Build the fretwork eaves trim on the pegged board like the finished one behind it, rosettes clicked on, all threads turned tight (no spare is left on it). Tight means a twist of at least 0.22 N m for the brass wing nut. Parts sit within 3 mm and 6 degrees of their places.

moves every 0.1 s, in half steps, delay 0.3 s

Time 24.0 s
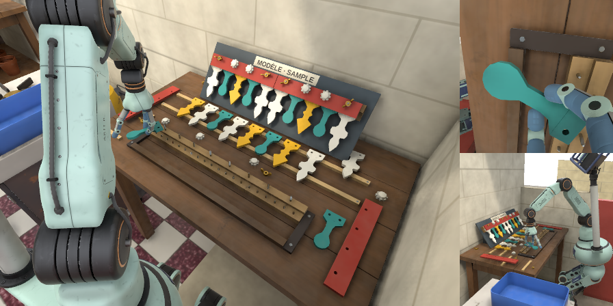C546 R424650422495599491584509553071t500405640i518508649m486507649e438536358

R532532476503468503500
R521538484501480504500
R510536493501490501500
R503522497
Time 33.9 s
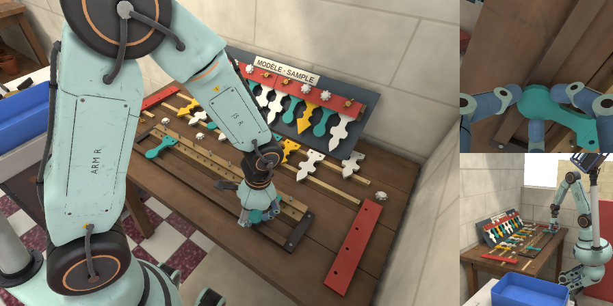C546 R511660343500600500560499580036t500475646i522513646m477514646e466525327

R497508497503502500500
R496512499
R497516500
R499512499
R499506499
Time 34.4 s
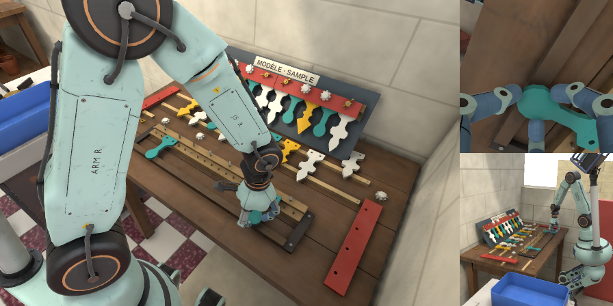C546 R510660343500600501561499579036t500475646i522513646m477514646e466525327

hold
hold
Rt500506498i492495497m508496497
Rt500502499i497498499m503498499
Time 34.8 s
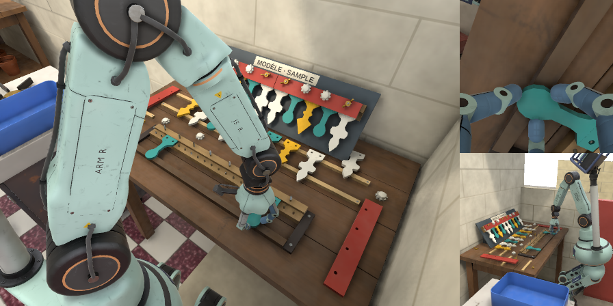C546 R510663343500600502561498579036t500475646i522513646m477514646e468526327

Rt500499500i501501500m499500500
Rt500497500i503502500m497502500
Rt500496500i503502500m496502500
hold
Rt500497500i503501500m499501500
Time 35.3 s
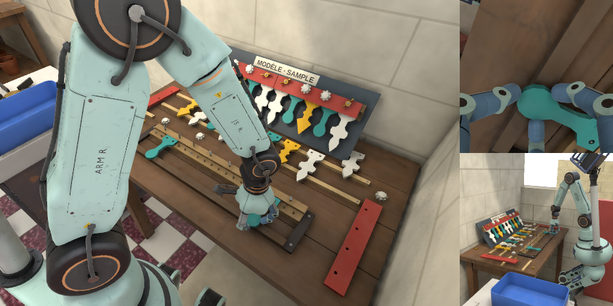C546 R510663343500600502561498579039t500473646i523514647m476514646e468526327

Ri502501500
Ri502501500
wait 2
R500488500
R500472500
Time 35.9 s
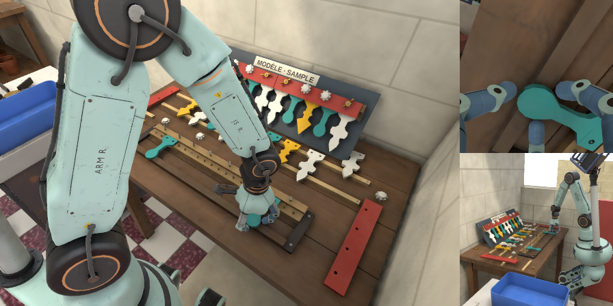C546 R510663343500600502561498579047t500468646i527516647m473516646e468526327

R500450500
R501438501
R501446501
R500462500
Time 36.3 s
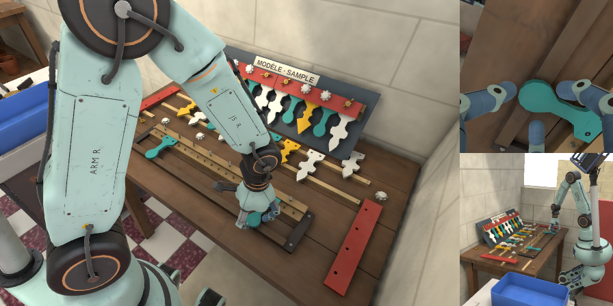C546 R510657343500600502561498579048t500468646i528516647m473516646e463524325

R500482500
hold
hold
hold
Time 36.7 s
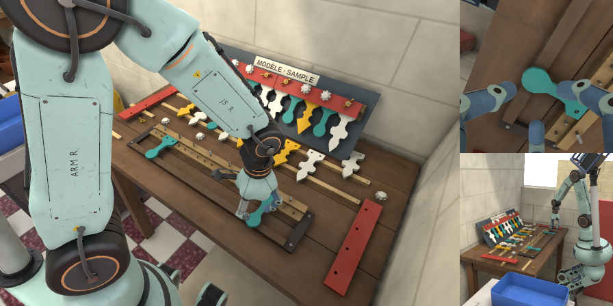C546 R510648343501600502561498579048t500468646i528516647m473516646e457521322

B504496496
B510489489
B517480482
B523474477
B527470474
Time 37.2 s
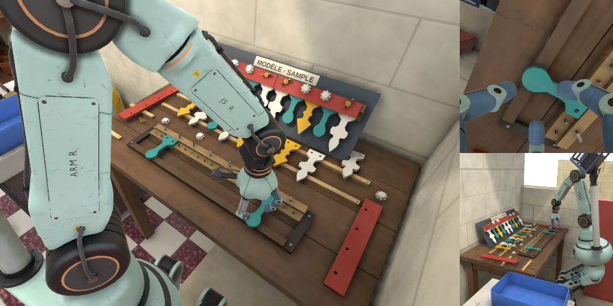C546 R510648343501600502561498579048t500468646i528516647m473516646e457521322

B528468472
B527469472
B525472474
B521476478
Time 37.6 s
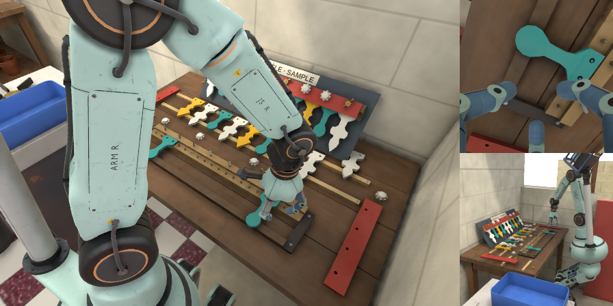C546 R527648341501600502566498575048t500468646i528516647m473516646e472521324

B514483485
R497498498 B508491491
hold
hold
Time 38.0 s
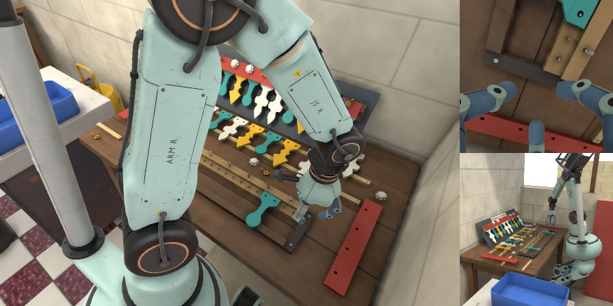C546 R546648338500600502572499569048t500468646i528516647m473516646e489521325

hold
hold
hold
hold
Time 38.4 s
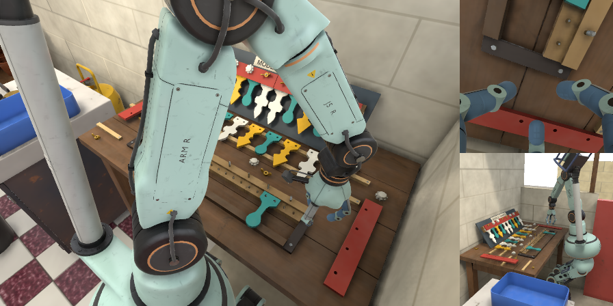C546 R549648337501600502573498568048t500468646i528516647m473516646e492521325

hold
R507500510500494500500t500511500i490494500m510494500
R518500523502486501500
R536500543500474503500t500511500i490494500m510494500
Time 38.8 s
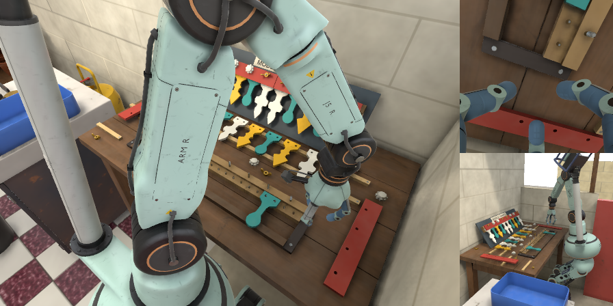C546 R549648337501600502573498568048t500468646i528516647m473516646e492521325

R549502562502462504500t500507498i490494496m509495497
R564502580502452504500t500503500i497498500m503498500
R573500591501446506500t500507497i490494495m509494495
R577500599501444506500t500498501i502501501m498501501
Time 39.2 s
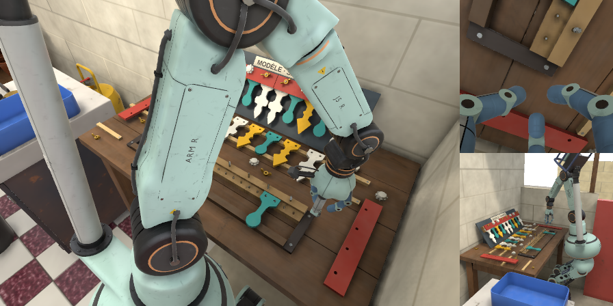C546 R554648344499600502562499578024t500480646i518510647m483510646e496522327

R576502596501444506500t500505498i493496497m507496497
R575502595501442506500t500497502i505503503m496503503
R575502595501442506500
R575502595499444504500
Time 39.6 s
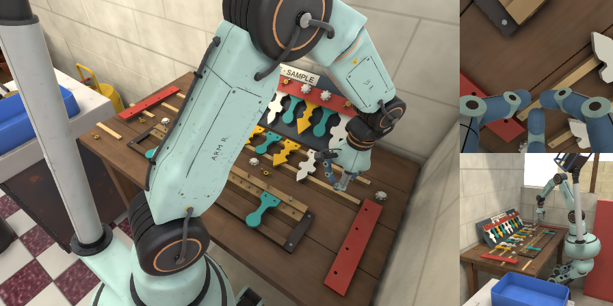C546 R572648367493600500521502598013t500484645i512507644m488507644e514534338

R573504591500448503500
R558510573500458503500m499500500
R542518552502468501500
R525526530501482498500
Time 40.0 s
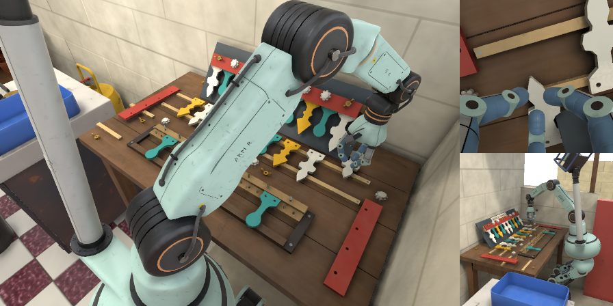C546 R586648385489599495483503598019t500482646i515509647m485509646e524546347

R511528513501494498500
R502518504
hold
R500500500500500500500
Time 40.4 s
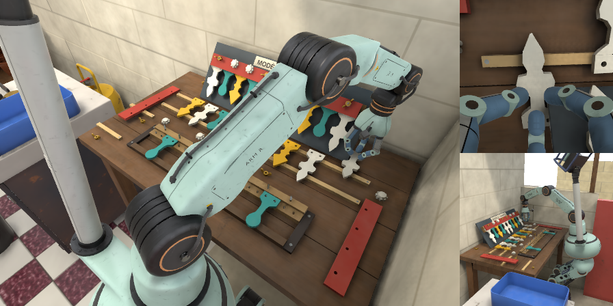C546 R594653394489599493463503593020t500482647i516509647m485509646e533561354

hold
hold
R498510499498506496500
R495522497496512492500
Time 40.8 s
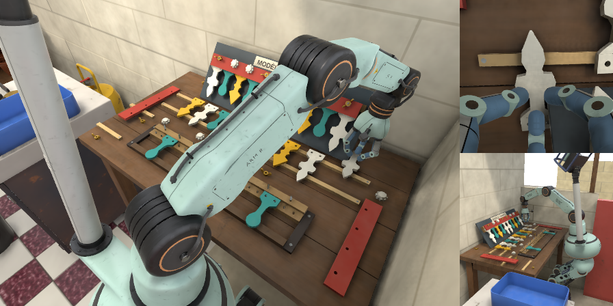C546 R594654395489599493463502593020t500482647i516509647m485509646e533562355

R495530497495512494500
R497532498496508495500
R498530499
R498522499498502499500
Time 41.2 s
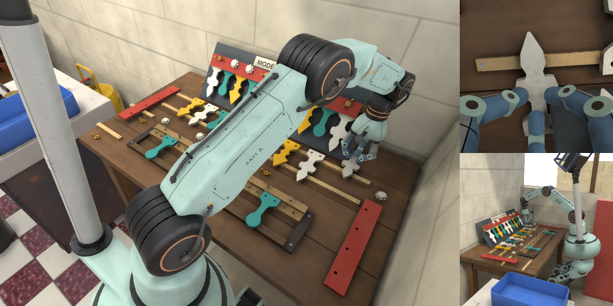C546 R594657394492599492468505595020t500482647i516509647m485509646e533562355

R500512500
hold
hold
R506504492
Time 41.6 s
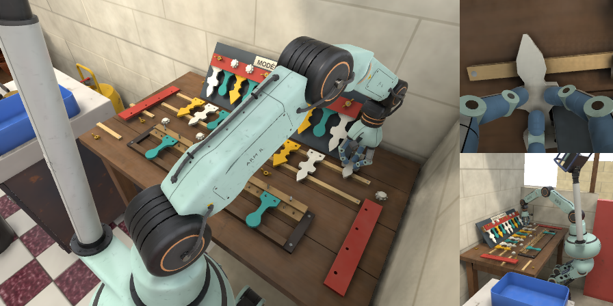C546 R594662394494599490471508596020t500482647i516509647m485509646e533563356

R512504484
R516504477
R519504474
R520504472500500500500m499500501
R520504472
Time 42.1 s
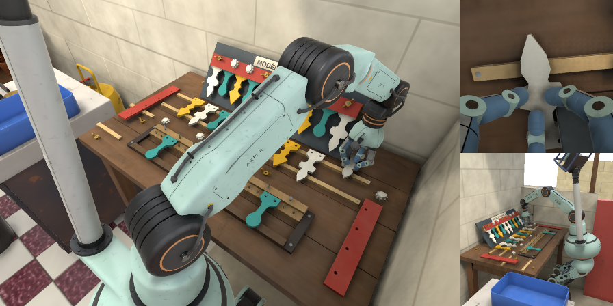C546 R595662393494599490471507596020t500482646i515510646m485509646e534564356

R520504472
R518504471i501498500
R516504474
R514502480
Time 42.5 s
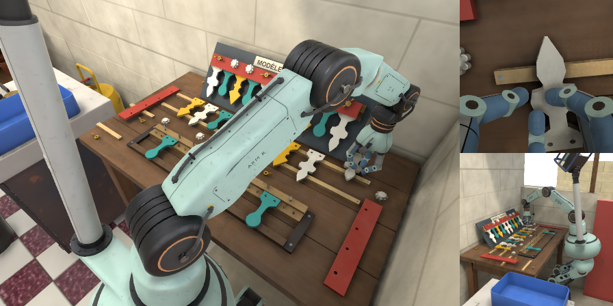C546 R599662387494599491471507596020t500482647i515510646m485509646e535564353

R508500489i501500501
hold
Ri500501500
hold
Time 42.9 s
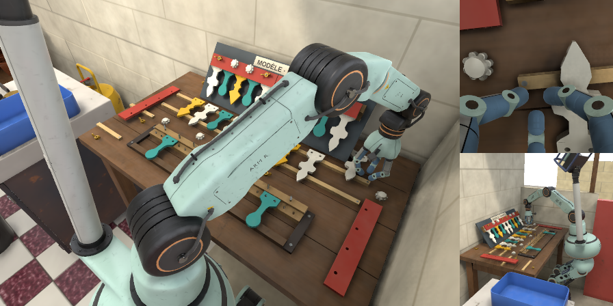C546 R602663382493599490471507596020t500482647i516508646m484509647e537564351

R500498500t500494500i504503500m495503500
R499488502t500482500i515509500m485509500
R498478503500504500500t500474500i522513500m478513500
R488474514498516499500
R479476522494528498500
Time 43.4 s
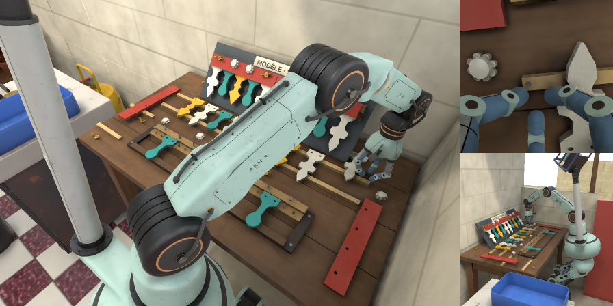C546 R603663382494599490471507596022t500481647i517509647m483509647e537564351

R472486529494538498500
R474494530494540498500i502501500m498501499
R477498525494532498500
R486500517496520499500
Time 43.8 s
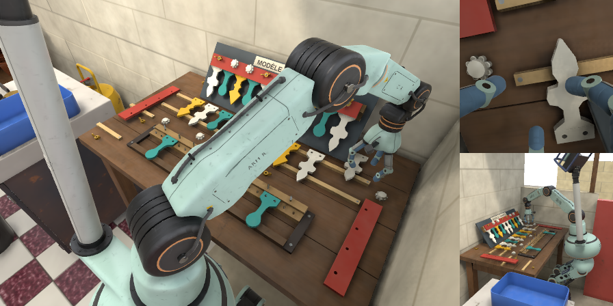C546 R600657384493599489483510598071t500456647i537521647m463521647e535562351

R491498509499512502500
R498500503
hold
hold
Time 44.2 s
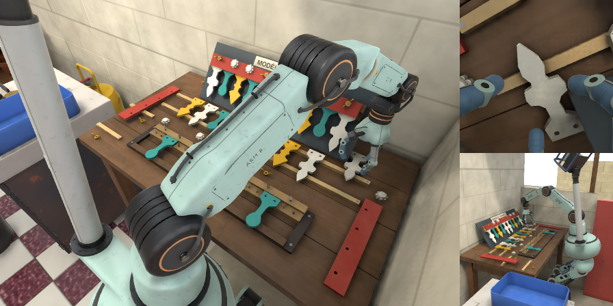C546 R595657390492599487507514599074t500455647i539522647m461522646e533562354

R500516500
R500534500500498500500
R500538500
R500532500
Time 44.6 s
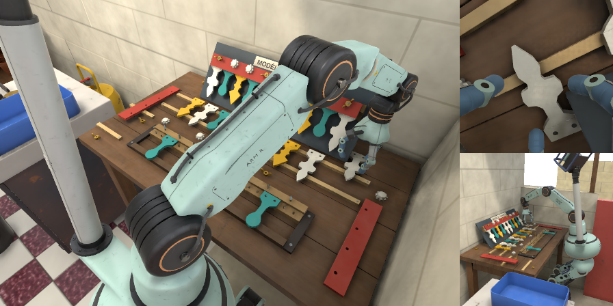C546 R595657390491599487508513599074t500455647i539522647m461522646e533562355

R500518500
hold
hold
Rt500505500i496497500m504498500
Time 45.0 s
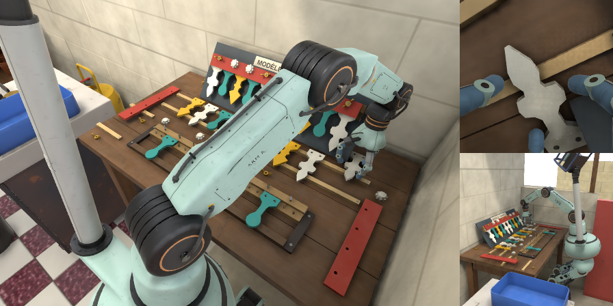C546 R595664390491599487508513599074t500455647i539522647m461523646e535565356

hold
Rt500505500i495497500m504498500
Rt500505500i495498500m504498500
Rt500505500i495498500m504498500
Rt500505500i495497500m504497500
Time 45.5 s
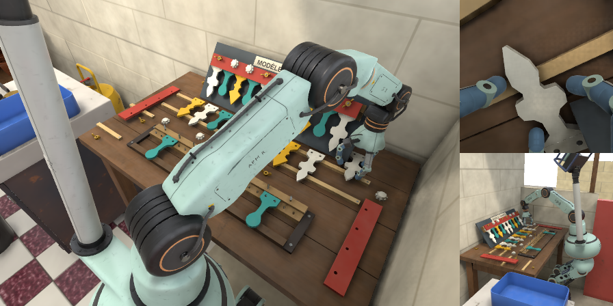C546 R595665390491599487508513599068t500458647i536521647m463521646e535566356

Rt500505500i495497500m504497500
Rt500505500i495497500m504497500
Rt500501500i499500500m504498500
Rm504498500
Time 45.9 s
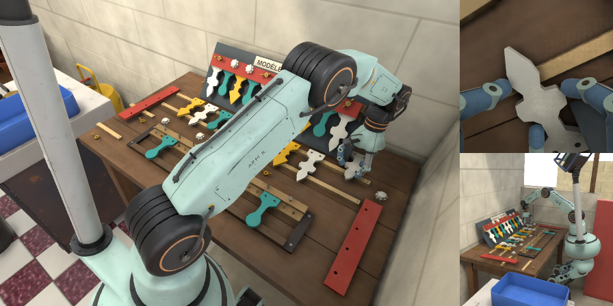C546 R595664390491599487508513599057t500464647i531518647m468519646e535566356

Rt500504499i495497498m503499499
Rt500508498i490494497m507496498
Rt500510497i486492495m511494496
hold
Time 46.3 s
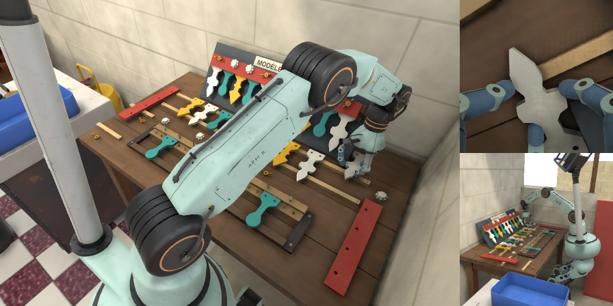C546 R595664390491599487508513599052t500466647i530518647m470516647e535566356

hold
hold
R500490500
R500476497
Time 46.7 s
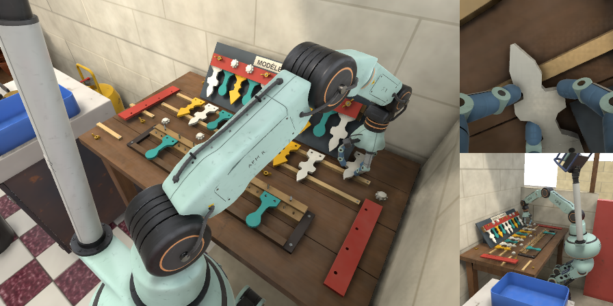C546 R595664390491599487508513599043t500474645i529515646m472512645e535566356

R493468490
R484466481
R476470471
R471472465
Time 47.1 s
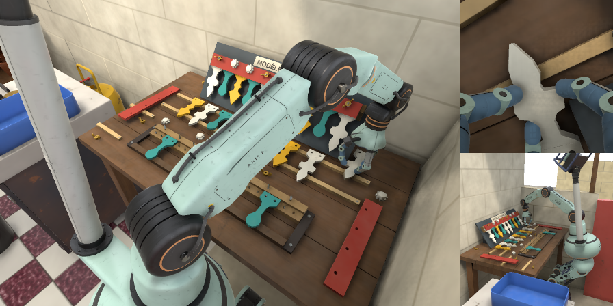C546 R595662390491599487508513599042t500476644i529514646m472511645e534564355

R472478467
R477484474
R488492486
hold
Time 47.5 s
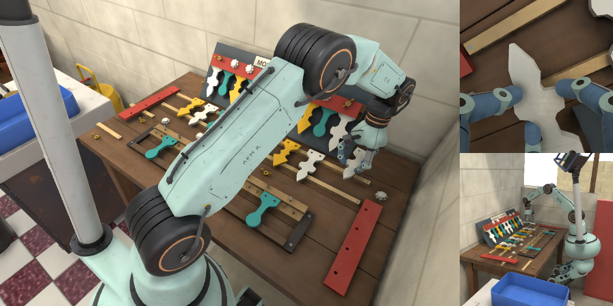C546 R590655384491599488508513599042t500476644i529514646m472511645e530555351

hold
hold
R497484500
R490466500
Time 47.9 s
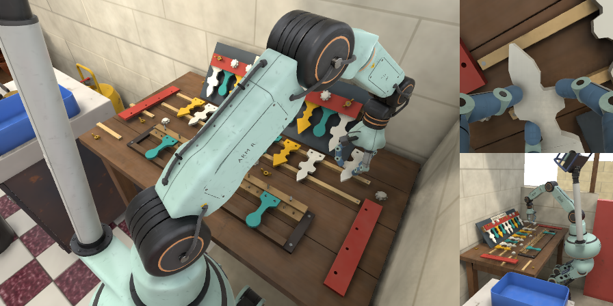C546 R587653381491599487508513599042t500476644i529514646m472511645e527551349

R466458500
R436462501498498499500
R413476502
R398490501
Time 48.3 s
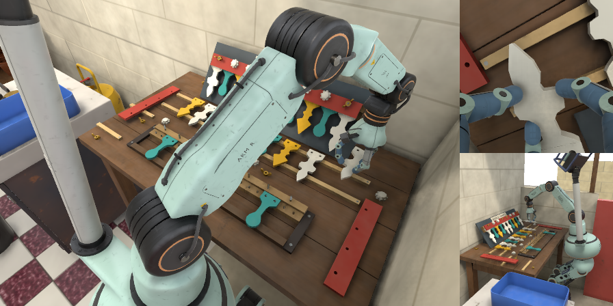C546 R586650381491599487508513599042t500476644i529514646m472511645e526549349

R392498499500498500500
R392498499498496499500
R394498501
R394498501500498500500
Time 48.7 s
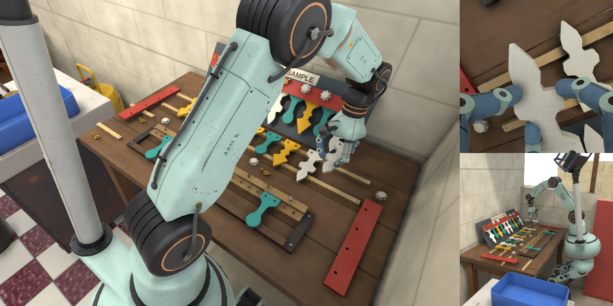C546 R568645381492599487507514599042t500476644i529514646m472511645e513538346

R391498501500498500500
R392498499
R392500499499498502500
R394500501498498499500
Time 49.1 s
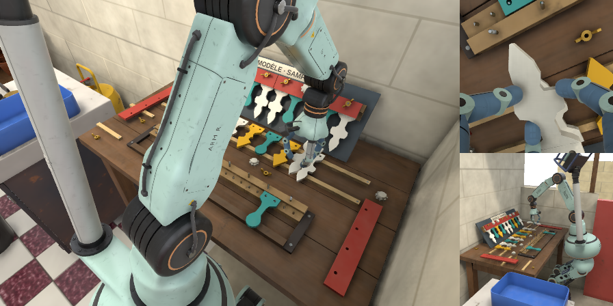C546 R544644381494599486505514599042t500476644i529514646m472511645e500529342

R394498501498498499500
R394498501500498500500
R392498499
R391500501499498502500
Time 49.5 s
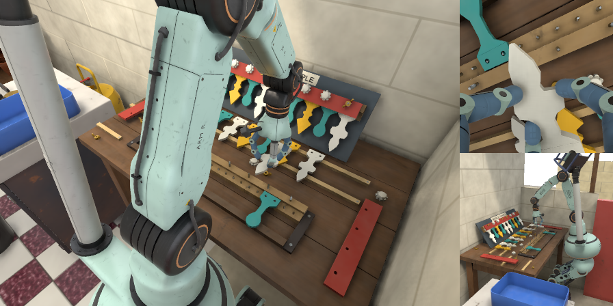C546 R520645381496599485504515599042t500476644i529514646m472511645e489523337

R393500502499496502500
R396500502500498500500
R396504502500498500500
R401514501
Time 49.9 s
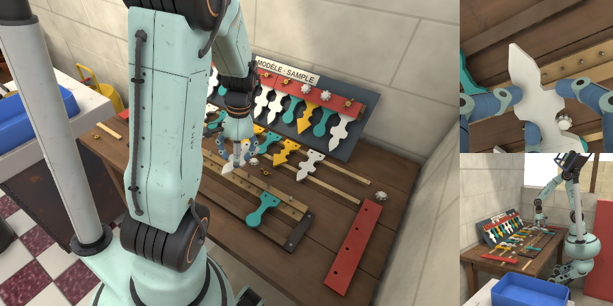C546 R497644381497599485502515599042t500476644i529514646m472511645e482521332

R418540501499498502500
R443558501
R467556501
R487542501
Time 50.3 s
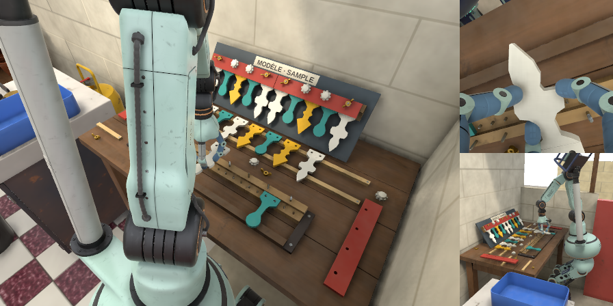C546 R474646381498599485500515599042t500476644i529514646m472511645e479520332

R497522500
R500508500
hold
hold
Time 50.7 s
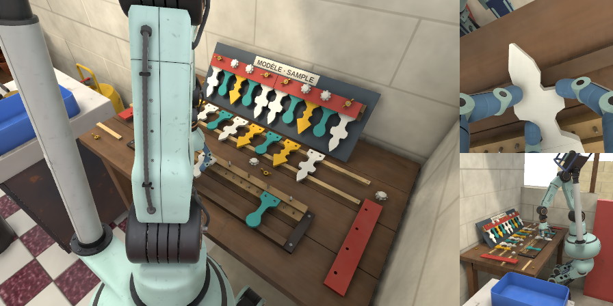C546 R466657381498599484500516599042t500476644i529514646m472511645e477524343

R501510506503500500500
R500520510
R500524510
R501522506
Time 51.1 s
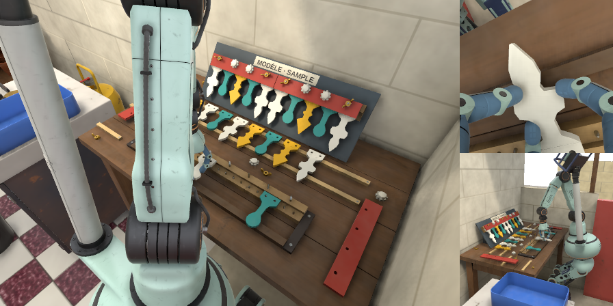C546 R466659381498599485500515599042t500476644i529514646m472511645e477524345

R500512500
hold
hold
hold
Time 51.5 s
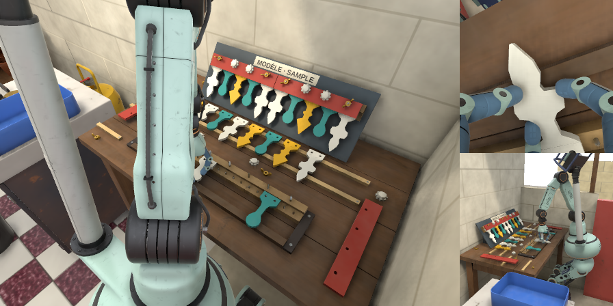C546 R466663383498599485500515599042t500476644i529513646m472511645e477526349

R500502500i488496497m509499498
Rt500497501i492498498m506501499
Rt500491502i499503500m499504500
Rt500486502i504506501m495507501
Rt500487502i505506501m495507501
Ri506507501m496507501
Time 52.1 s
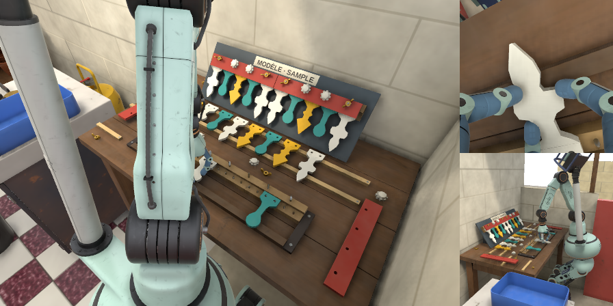C546 R466663383498599486500514599042t500475644i529513646m471511645e477526349

Rt500498500i507507501m497507500
hold
Ri506506502m500502500
Ri506505501m501500500
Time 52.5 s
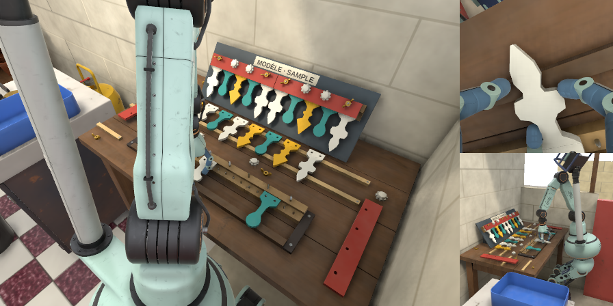C546 R466663383498599486500514599059t500461647i530516646m466517647e477526349

Ri506505501
Ri506505502m502500500
Ri506505502
R500500500m501500500
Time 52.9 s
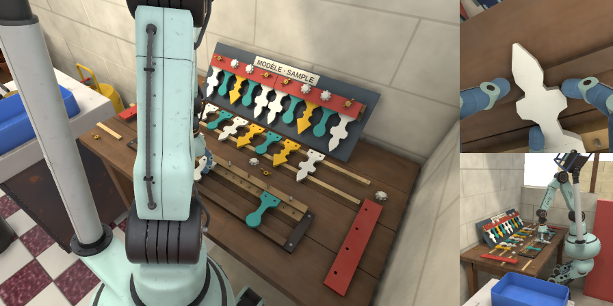C546 R466663383498599486500514599062t500461646i533519646m465521646e477526349

R500492500
R499480502m500499500
R499462502i499499500
R500448500i496496499
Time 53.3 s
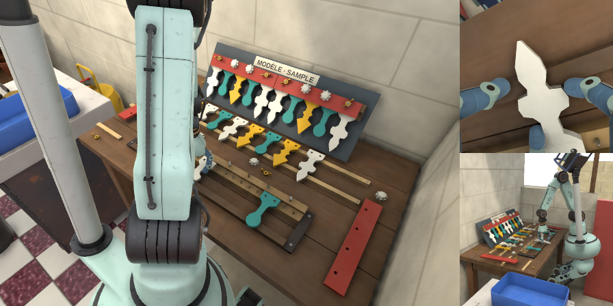C546 R466662383498599486500514599064t500461646i535522647m466520646e477526349

R500456500
R500470500
R500486500
Ri499499500
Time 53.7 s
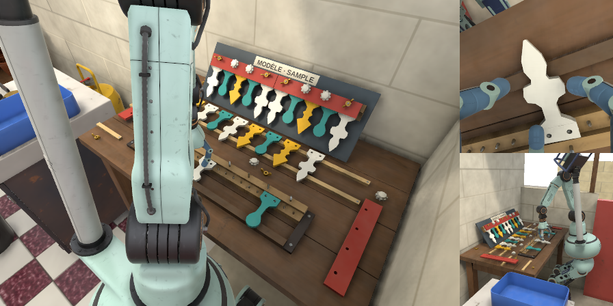C546 R466654383498599486500514599064t500461646i536521647m466520646e477523342

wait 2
Rt500477500i490495500m509494500
Rt500482501
Rt500481500
Rt500488500i497498500
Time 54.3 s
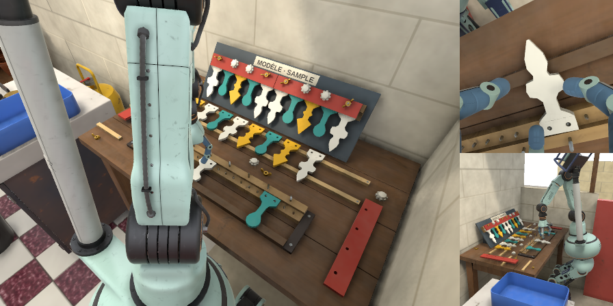C546 R466651383498599486500514599062t500461646i534520647m466520646e477522338

Rt500489500
Rt500491500m501500500
Rt500491499
Rt500491499
